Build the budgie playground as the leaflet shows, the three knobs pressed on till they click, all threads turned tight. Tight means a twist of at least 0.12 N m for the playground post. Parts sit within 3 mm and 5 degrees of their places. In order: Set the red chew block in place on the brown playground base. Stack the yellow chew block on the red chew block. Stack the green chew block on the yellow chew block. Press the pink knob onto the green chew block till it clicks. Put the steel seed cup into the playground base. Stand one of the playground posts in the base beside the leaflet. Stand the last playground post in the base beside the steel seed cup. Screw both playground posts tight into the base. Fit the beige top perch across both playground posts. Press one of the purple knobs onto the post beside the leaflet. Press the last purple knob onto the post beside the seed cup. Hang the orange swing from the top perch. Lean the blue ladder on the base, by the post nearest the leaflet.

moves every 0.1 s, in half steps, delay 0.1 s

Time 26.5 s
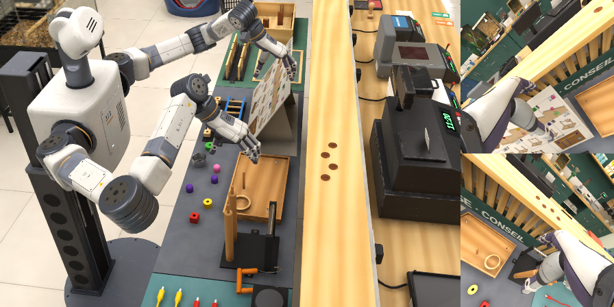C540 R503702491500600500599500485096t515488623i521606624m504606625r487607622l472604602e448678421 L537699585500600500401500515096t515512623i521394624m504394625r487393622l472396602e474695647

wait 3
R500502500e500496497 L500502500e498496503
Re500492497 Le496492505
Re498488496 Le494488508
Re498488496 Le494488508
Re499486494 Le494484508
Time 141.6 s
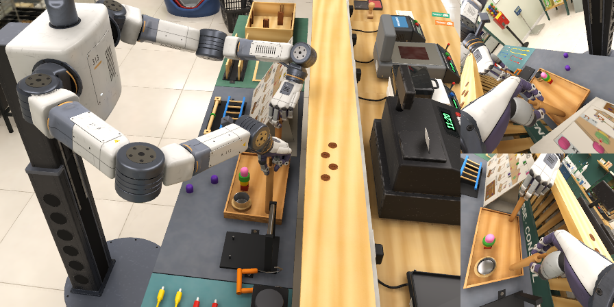C540 R529726500500600500569500572014t515533624i524562626m506561625r490543556l478542551e455661426 L540725557500600500560500580013t516467624i525439625m505439625r490457556l478458551e486683609

Rm500496499 L500500500500512500500
L498500499500512500500
L500500500500500500500t496484494
hold
hold
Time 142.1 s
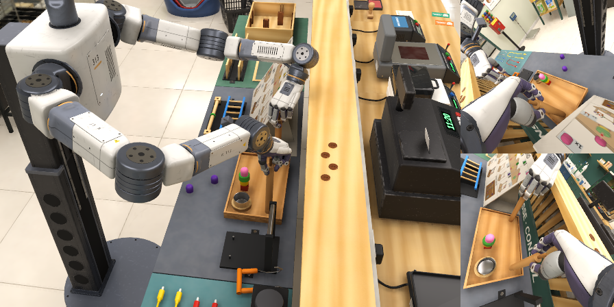C540 R529725500500600500569500572014t515533624i524562626m506561625r490543556l478542551e455661426 L540725557500600500563500578013t516467624i525439625m505439625r490457556l478458551e487682608

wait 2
L499500502500502500500
L497500500500512500500
Rt503514495 L497500500500524500500
L498500499500530500500t495484494i497510496m501507497
Rt503514496 L498500499500526500500
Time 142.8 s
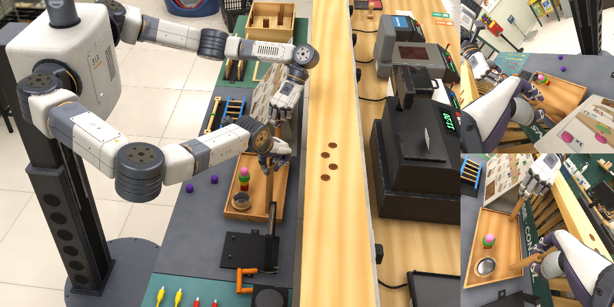C540 R529726500500600500569500572014t515533624i524562626m506561625r490543556l478542551e455661426 L540725557500600500569500573013t516467624i525439625m505439625r490457556l478458551e487681606

L497500500500516500500
Rt503515495i499489496 L500498500t495482493i498511496
Lt495480493m500508497
Li499512496
hold
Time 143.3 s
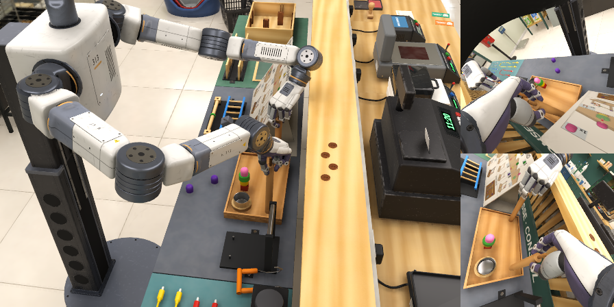C540 R529726500500600500569500572014t515533624i525562625m506561625r490543556l478542551e455661426 L540725557500600500577500564013t516467624i524439625m506439625r490457556l478458551e489679602

Lt497490497i499506498m500504498
L500500500501502498500t500501500i499500500m500501500
Lt500502500i499497500m500498500
Lt500504500i499496500m500496500
Lt499506500i499494500m500493500r500501502l500501501
Lt499506500i500494500m501493500r500500504l501503503
Li500496500m501496500r500501504l500501504
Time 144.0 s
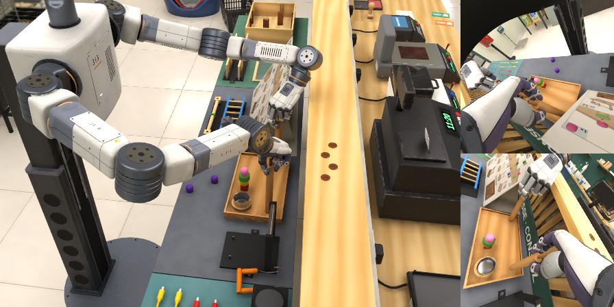C540 R529726500500600500569500572014t515533624i525562625m506561625r490543556l478542551e455661426 L540725557501600500577499564022t516472624i523434625m506435625r490457557l478458551e489679602

R499500502500502500500 Ll500501503
R499500502500512500500 Lr500503504l500499504
R499498502500524500500 Lr500502504l501501505
R500498500500532500500 Lr500501504
R500498500500532500500 Lr500500502
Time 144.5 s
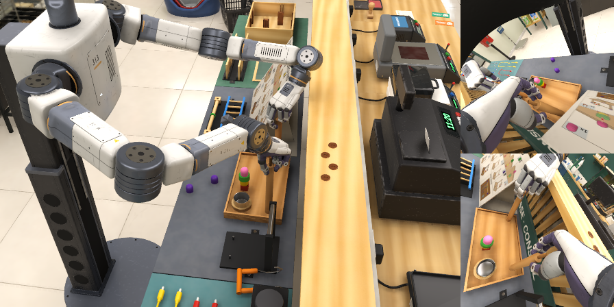C540 R529726500500600500577500564014t515533624i525561625m506561625r490543556l478542551e455660426 L540725557501600500577499563030t515476624i523431625m507431625r490460564l478461558e489679602

R500498500498532499500 Lr500500502
R500498500498532499500
R499498502500534500500
R500498500500534500500
R500498500500532500500e505502506
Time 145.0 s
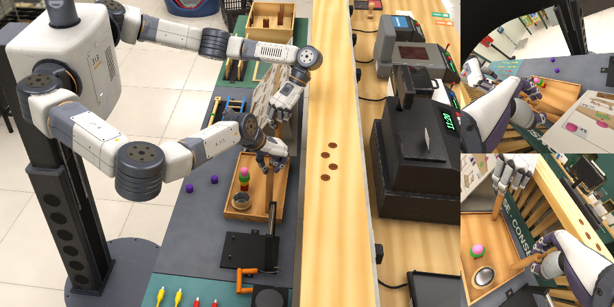C540 R529726500500600500591500542014t515533624i525561625m506561625r490543556l478542551e456661426 L540725557501600500577499563030t515476624i523431625m507431625r490460566l479461559e489679602

R500498500500532500500
R499498502500532500500t504513496i497490497m500497499
R500498503500534500500t504510497i497491497m500498499
R500498500500532500500
R500498500500532500500e512502517
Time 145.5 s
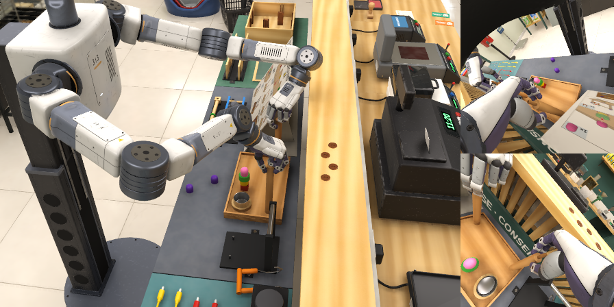C540 R529726500500600500599500512014t515532624i524562626m506561625r490543556l478542551e458663429 L540725557501600500577499563030t515476624i523431625m507431625r490460566l479461559e489679602

R500498500500532500500t503511497
R500498500500532500500
R500498500500532500500t503512497
R500500500500532500500
R500500500498532499500
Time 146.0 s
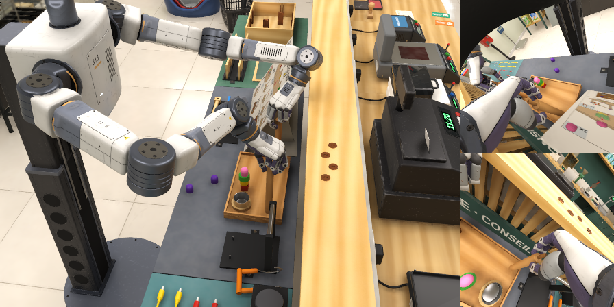C540 R529726500500600501599500483014t516532624i524562626m506561625r490543556l478542551e461664434 L540725557501600500577499563030t515476624i523431625m507431625r490460566l479461559e489679602

R500498500498534499500t502512496e516498525
R500498500500534500500
R502498501500532500500
R500498500500532500500
R500498500499532502500
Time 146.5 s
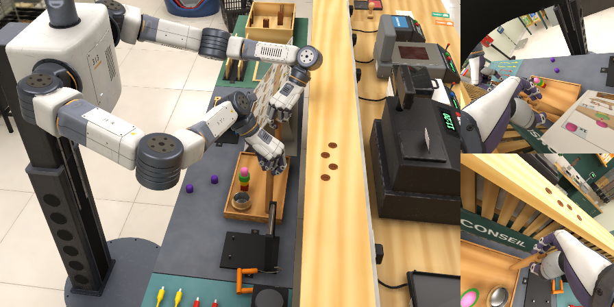C540 R529726501500600500591500458014t515532624i524562625m506561625r490543556l478542551e464665439 L540725557501600500577499563030t515476624i523431625m507431625r490460566l479461559e489679602

R500498500499532502500t503513496
R502498501500532500500
R500498500500532500500
R500498500500530500500e512500527
R500498500500520500500
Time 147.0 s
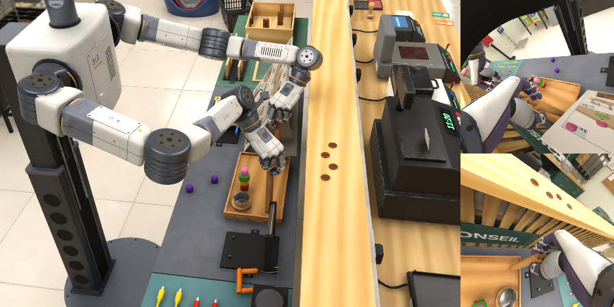C540 R529726501500600500574500432014t515532624i524562625m506561625r490543556l478542551e468667447 L540725557501600500577499563030t515476624i523431625m507431625r490460566l479461559e489679602

hold
hold
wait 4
R501496498
hold
hold
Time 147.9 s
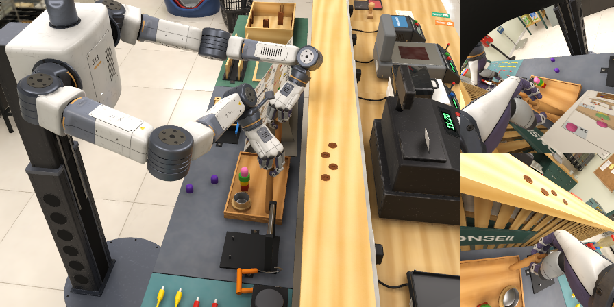C540 R529726501500600500570500428014t515532624i524562625m506561625r490543556l478542551e468667448 L540725557501600500577499563030t515476624i523431625m507431625r490460566l479461559e489679602

Rt501507499i499495499m500499500
R501496498498496499500t500499500i500499500m500499500
R501496498498480499500t500498500i500502500m500502500
R500498500500458500500t500497500i500505500m500505500
R498500499500432500500t500495500i500508500m500508500r500499502l500499501 L498500499
R498502496500414500500t500495500i500506500r500497503l500499503e466480432
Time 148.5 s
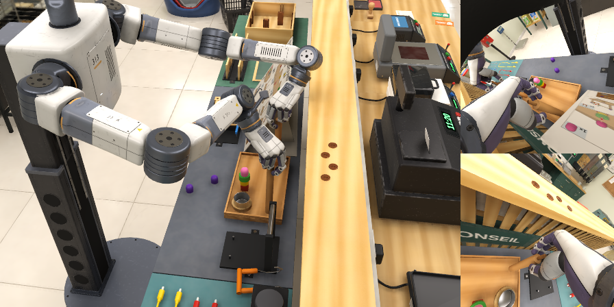C540 R529725501500600500582500443021t515529625i524565626m506565625r490543556l478542551e467666445 L540725557501600500577500563030t515476624i523431625m507431625r490460566l479461559e489679602

R497502498500406500500r500499505l500499503
R498500499502404501500m501501500r500499503l501498506
R499500502502404501500r500500502l501499504
R500500500502406501500r500500502l500500503e471476458
R501500498500422500500r500500502l500500502
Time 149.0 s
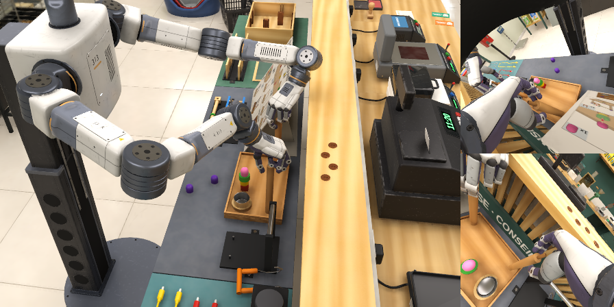C540 R529725500500600499598500522030t515524624i524569626m506570625r490541561l479539557e458662429 L540725557501600500577499564030t515476624i523431625m507431625r490460566l479461559e489679602

R501500498500440500500r500500502
R500500500503466500500r500500502
R500500500503486500500r500500502l501500501
Rr500500502
hold
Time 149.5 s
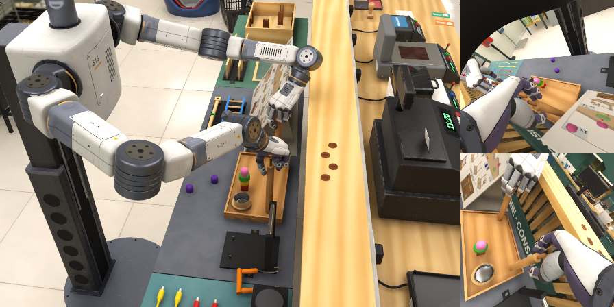C540 R529725500501600500583500555030t515524624i524569626m507570625r490541564l479539559e455659426 L540725557501600500577499564030t515476624i523431625m507431625r490460566l479461559e489679602

Rr500499501
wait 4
R500502500
hold
R500502500
hold
hold
hold
R499500502
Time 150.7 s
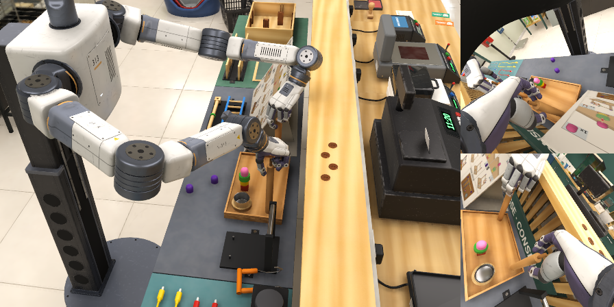C540 R529725500500600500583500555030t515524624i524569626m507570625r490540566l479539559e455659426 L540725557501600500577499563030t515476624i523431625m507431625r490460566l479461559e489679602

Rt500505500i500494500m500495500
R499498502
Rt500505500i500494500m500495500
Rt500505500i500494500m500495500
Rt500504500m500495500
Rt500504500i500499500m500499500
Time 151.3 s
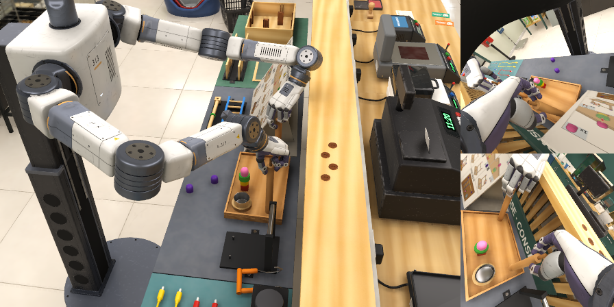C540 R529725500500600500583500555017t515530625i524562626m507563626r490540566l479539559e455659426 L540725557501600500577499563030t515476624i523431625m507431625r490460566l479461559e489679602

R500502500499500502500t501508498i499495498m499496498l500500499
Rt502517494i498491496m499492496r500500497l500500497
Rt502518493i498489496m499490495
Rt502516494i498491497m500492496r500500497
Rt501512496i499492498m500493498r500500497l501501498
Rt501514496m500493498l501501498
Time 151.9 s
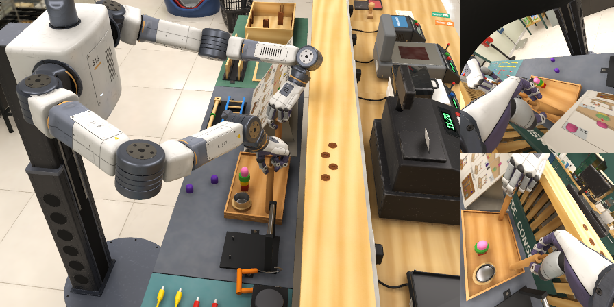C540 R529725501500600500583501555014t515532624i524561625m506562625r490540562l479539557e456659426 L540725557501600500577499563030t515476624i523431625m507431625r490460566l479461559e489679602

Ri499491498m500492498r500500497l501501498
Rr500500497l500500498
R501500498500508500500t501514496i498492498m500493497l500500498
R501498498501520498500t501513496i498493497m500494497r500501498l500500498
R501498498501528498500t501511497i498494498l500501498
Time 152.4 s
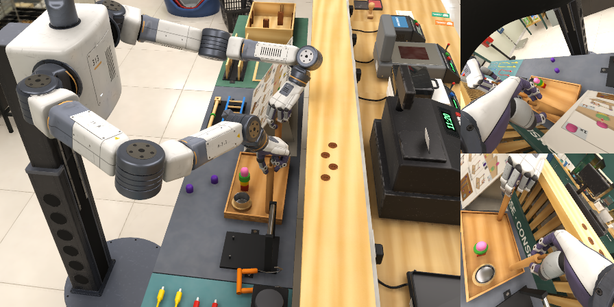C540 R529725501500600500585500552014t515532624i524560626m506562625r490540558l479540553e456659426 L540725557501600500577499564030t515476624i523431625m507431625r490460566l479461559e489679602

R501498498500532500500i499495498m500495498r500501499
R501498498500532500500t501510497r499501499
R501498498500532500500t501512497i499494498l500501499
R501498498500534500500t502511497r499501499e509500512
R501498498500534500500t502513496m499493497r500501499
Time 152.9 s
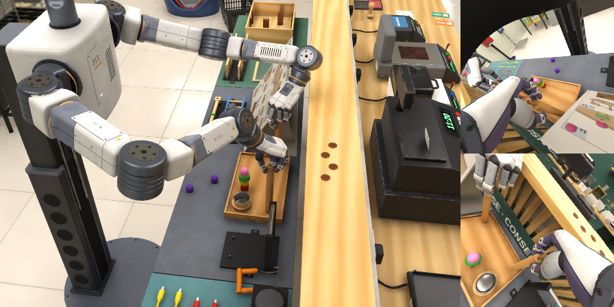C540 R529725501500600500596500527015t514532624i524560625m507562625r490541557l478542551e456661427 L540725557501600500577499564030t515476624i523431625m507431625r490460566l479461559e489679602

R500500500500532500500t503511497m499494498r500502499 L500500500
R500500500500532500500t503510497m499495498
R500500500500532500500t504512497m500495498
R501500498498532499500t505513496i498494498m500494498
R501500498499528502500t506515496i498493498
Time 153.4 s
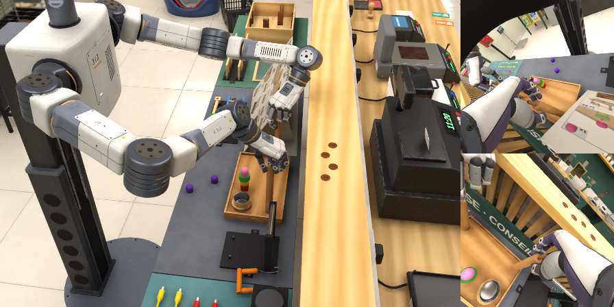C540 R529725501500600501600500498014t512532624i524560625m506562625r490543556l478542551e459662431 L540725557501600500577499563030t515476624i523431625m507431625r490460566l479461559e489679602

R500500500499520502500
R500500500500514500500
R500500500500512500500t507514496e507492508
R500500500500510500500
R500500500500510500500t507512496m500496498
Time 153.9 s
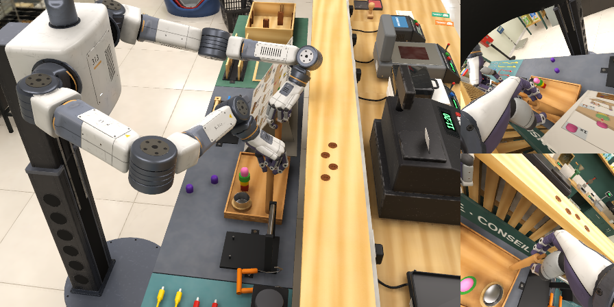C540 R529725500500600501598500483014t512532624i524561626m506561625r490543556l478542551e461663434 L540725557501600500577499563030t515476624i523431625m507431625r490460566l479461559e489679602

R500500500500512500500t507512497
R500500500500496500500
Rt508512497
hold
hold
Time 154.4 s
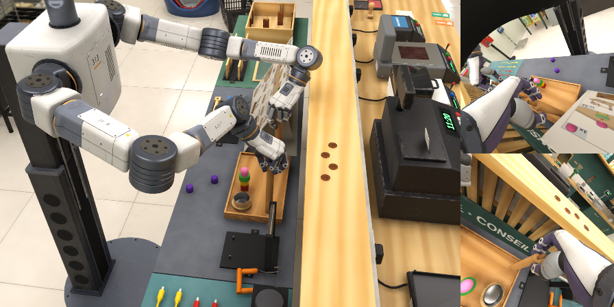C540 R529725500500600501598500482014t513532624i524561626m506561625r490543556l478542551e461662434 L540725557501600500577499563030t515476624i523431625m507431625r490460566l479461559e489679602

hold
R500500503499514502500
R500500503499526502500
R500500503499528502500
R502500501500524500500
R500500500500516500500
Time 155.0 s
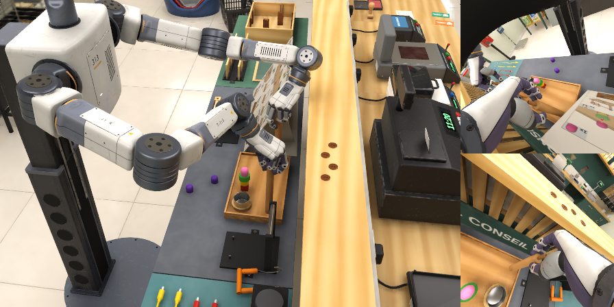C540 R529725501500600500595500469014t515532624i524560626m506562625r490543556l478542551e463663437 L540725557501600500577499563030t515476624i523431625m507431625r490460566l479461559e489679602

Rt502509497i499495498m500496499
Rt502510497
Rt502512496i498494498m500495498
Rt502514496i498493498m500493498
Rt501507498i499496499m500497499
Rt500499500i501500500m499500500
R500500497498500499500t500497500i500502500m500502500
Rt500496500i500504500m500504500
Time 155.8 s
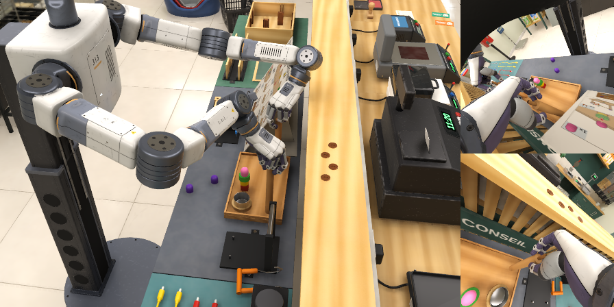C540 R529725501500600500593500463016t517531624i525560626m506563626r490543556l478542551e464664438 L540725557501600500577499563030t515476624i523431625m507431625r490460566l479461559e489679602

Rt500493500i500509500m500508500r500499502l500499501
Rt499494500i500509500m500505500r500497503l501497503
Rt499497500i499505500r500499505l500499504
R500500500500498500500r500499503l500499503
R500500500502486501500r500501505l501499506
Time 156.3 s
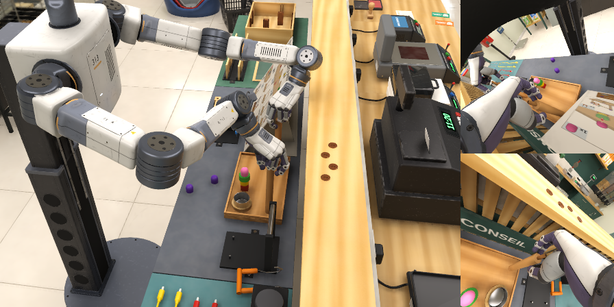C540 R529725500500600499593500463031t516524624i524570626m506569626r490541560l478540554e464664438 L540725557501600500577499563030t515476624i523431625m507431625r490460566l479461559e489679602

R500500500502472501500t499500500r500499505e488490479
R500500500502454501500r500499505
R500500500500444500500r500500502
R498500499500446500500r500500501
R500500500501460498500
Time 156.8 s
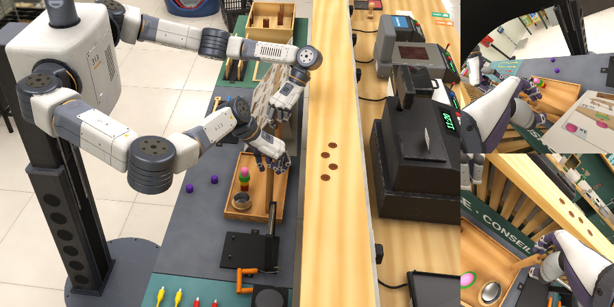C540 R529725501499600500600501496030t515524624i523570626m506569626r490541566l479539559e460662433 L540725557501600500577499563030t515476624i523431625m507431625r490460566l479461559e489679602

R500500500501478498500
R500500500500492500500t500506500i500494500m500495500
Rt500510500
Rt500505500i500494500m500494500
Rt500504500i500494500m500494500
